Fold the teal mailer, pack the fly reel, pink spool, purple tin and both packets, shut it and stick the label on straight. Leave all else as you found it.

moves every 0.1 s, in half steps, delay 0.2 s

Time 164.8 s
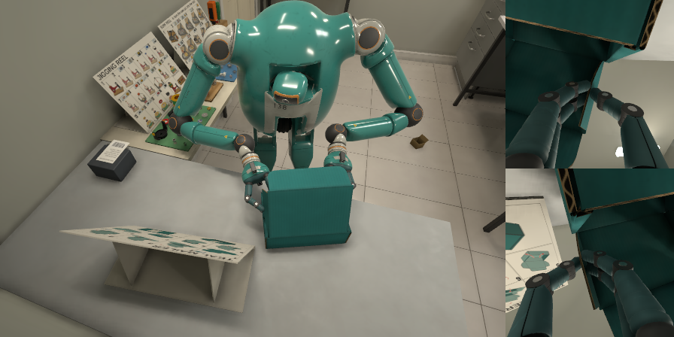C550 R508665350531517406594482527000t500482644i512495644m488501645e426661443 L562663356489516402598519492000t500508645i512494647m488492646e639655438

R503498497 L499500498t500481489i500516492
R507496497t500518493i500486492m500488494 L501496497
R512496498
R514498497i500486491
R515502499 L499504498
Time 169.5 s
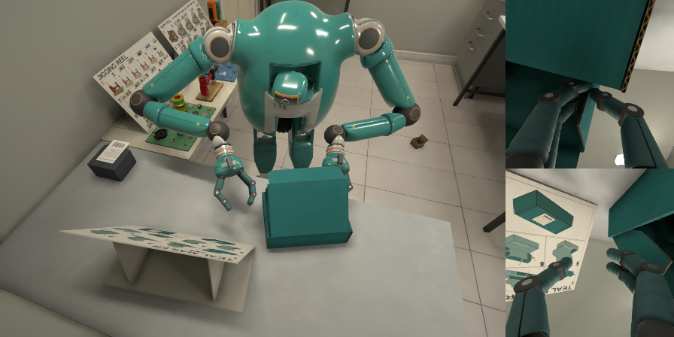C550 R486660349526545415593512535050t500466646i512533647m488533647e403631434 L561670359489522403598519493000t500507645i512493647m488493646e639656441

R526404507532478552500
R551424539537464542500
R572448554541454529500
R582468554545450524500
R587478544544448522500
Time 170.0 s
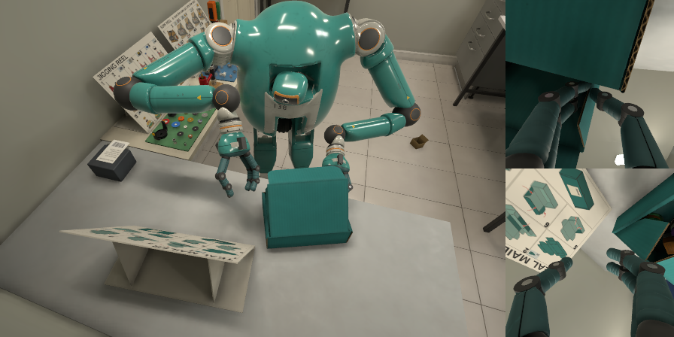C550 R491637349513575435570539559050t500466646i512533647m488533647e411604408 L562670359489522403598519493000t500507645i512493647m488493646e639657441

R592480529544448520500
R595482513544448520500
R600492505541450517500 Li500520489
R602510504536454510500
R598524506530458506500
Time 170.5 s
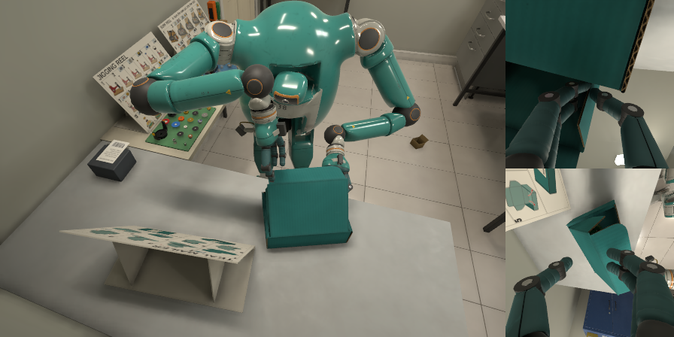C550 R515632358516596478526517595050t500466646i512533647m488533647e432595390 L561670359489522403598519493000t500507645i512493647m488493646e639657441

R587530504523466504500
R569536502516476503500
R549544501511484500500
R530542500506490500500
R515534499
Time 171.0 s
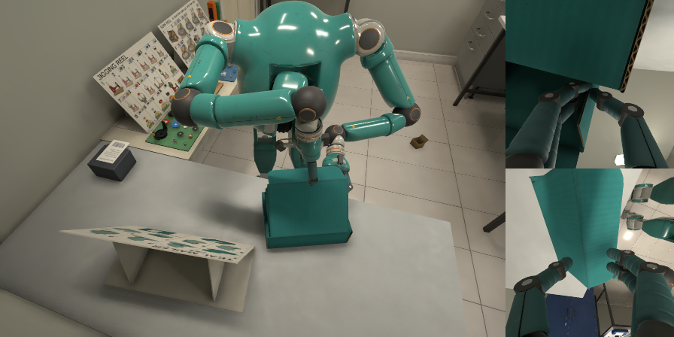C550 R538639360513599506494495600050t500466646i512533647m488533647e459597380 L562670359489522403598519493000t500507645i512493647m488493646e639657441

R506520498
R502510499
hold
hold
hold
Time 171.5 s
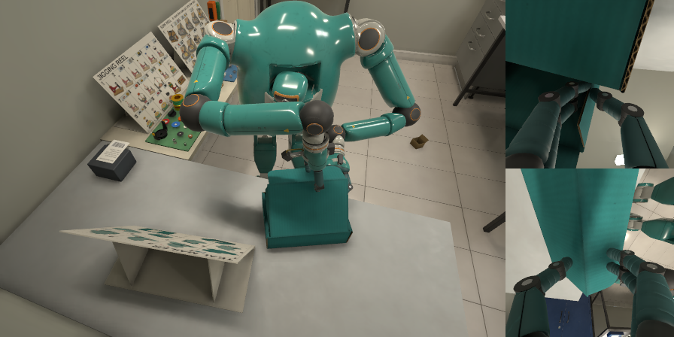C550 R541645360513599508491493599050t500466646i512533647m488533647e464601380 L562670359489522403598519493000t500507645i512493647m488493646e639657441

R496502501 Lt500491496i500511495m500507497
R494504502 Lt500501500i500501500m500501500
R496506501 L501508497t500502500i500498500m500499500
R498506501 L503506501t500503500i500497500m500497500
L504502516t500503500i500496500m500496500
L503494535t500507500i500490500m500492500e509498514
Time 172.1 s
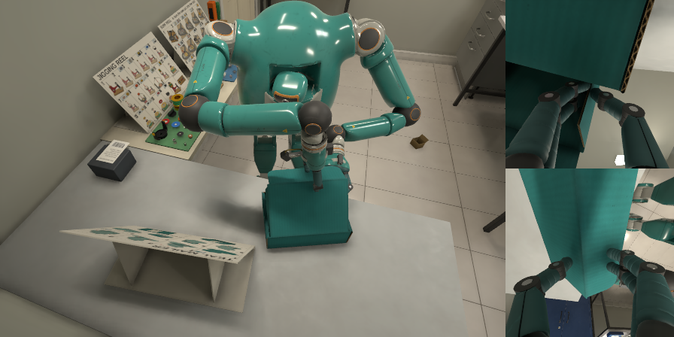C550 R541646361513599508491493599050t500466646i512533647m488533647e463602380 L561670359488522403598519493000t500510645i512492648m488492646e639657441

R498500501i500501500 L506490551t500517499i500484499m500485500
L513486557500500500500t500518499
L531490548500504500500t500511500
R500502500498502501500 L549496529500506500500t500502501i500496500
R501504502492502501500 L561504509501508497500m500498501
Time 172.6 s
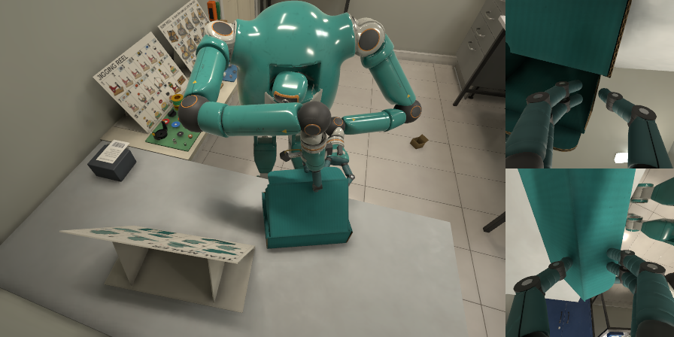C550 R540646361513599508491493599050t500466646i512533647m488533647e463602380 L563669369488523403598519493029t500525645i512479647m488480646e642656447

R500506504485502499500 L564512495502510495500t500497500e566426516
R498510507478502498500 L565508473510510486500
R498516507473504497500 L561498451517510472500t500499500
R498520507471504498500 L550478430524508461500
R498522505470504499500 L541460416529506453500
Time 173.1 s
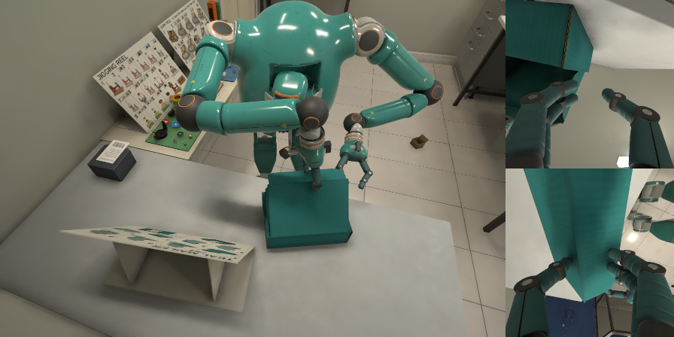C550 R540647362514599497493504600050t500466646i512533647m488533647e460602381 L579669371482527405598514486035t500527645i512475647m488475647e658640452

R497526503470506499500 L534436421532506448500
R497528503469506497500 L530422437533508447500
R499532503469504497500i500499500 L525420465537514450500
R499536503470504499500 L521428492537522456500
R499538503471504498500t500501500 L511450519537534467500
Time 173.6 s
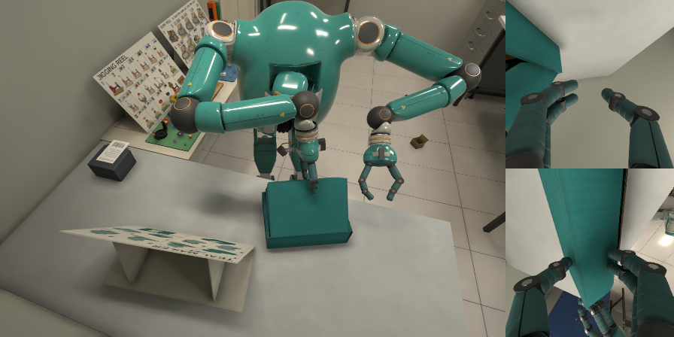C550 R540653362515594469498531595051t500465646i512534647m488533647e456604382 L590657352494555417595476478034t500526646i512475647m488475647e662612430

R500538504473504497500 L503476537537544480500
R499538509476504498500 L498492539538550488500
R499538509481502501500 L494498534537550490500
R499536509487502500500 L491502522536550493500
R498532507491502499500i500498500 L493506511534548494500
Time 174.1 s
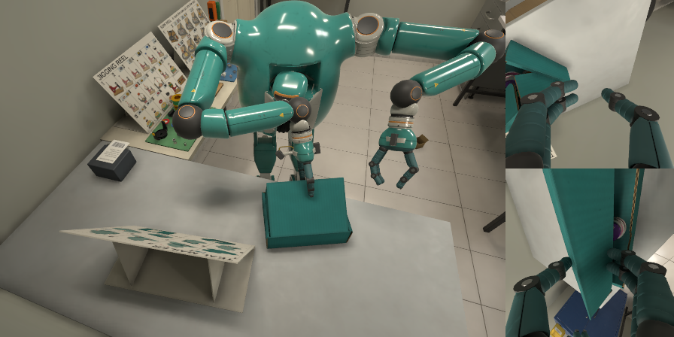C550 R540662364516583446502555584051t500465646i512534646m488533646e456611383 L593646357489581442571466439034t500526646i512475647m488475647e663589430

R499522503 L495504504526538496500
L497504503518526497500
Rt500503499
Rm500498500
Rt500506499i500495499m500495499
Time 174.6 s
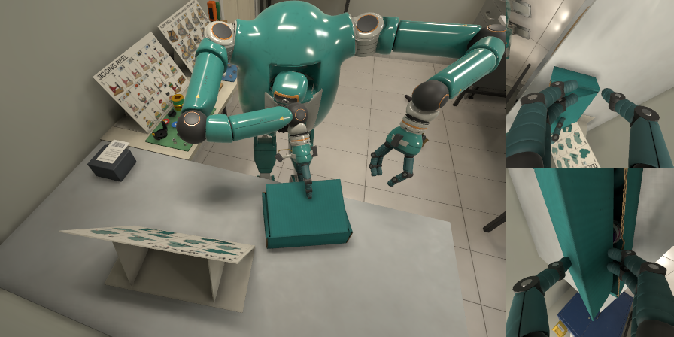C550 R539667366516578440503561579052t500464646i512534647m488534647e457616384 L591646361477593472542483411034t500526646i512475647m488475647e661586427

hold
hold
R500502500507500502500m500497500
R501504502516498503500
R501504504525496503500i500497500
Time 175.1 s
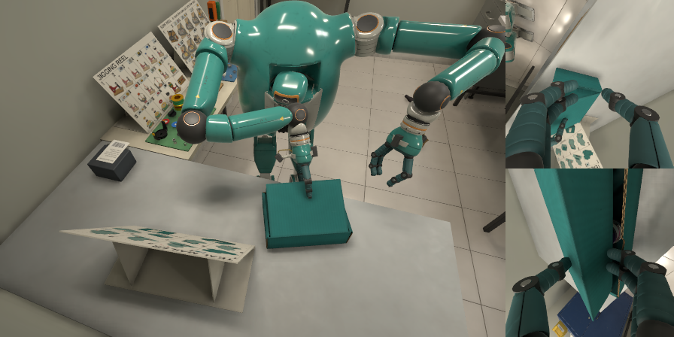C550 R540667366516579440503560580050t500465645i512533646m488532646e457616384 L591647362477593473540484410034t500526646i512475647m488475647e661586426

R502502506530496501500t500504500i500498500m500498500
R502502506532496501500t500503500i500499500m500499500
R503504507531496503500m500500499
R504508511531494503500t500502500m500501500
R503512514533494503500t500501500i500501500m500502500 L500500500
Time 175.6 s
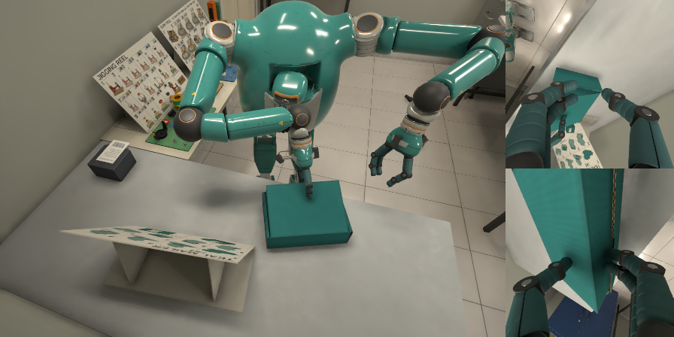C550 R540668367516591461499540592049t500465645i512532646m488531646e456614384 L591647361477593473540484410034t500526646i512475647m488475647e661586426

R499520515530496501500
R499526513529496502500
R497524510522496500500
R498518505515498501500t500503500
R499512503
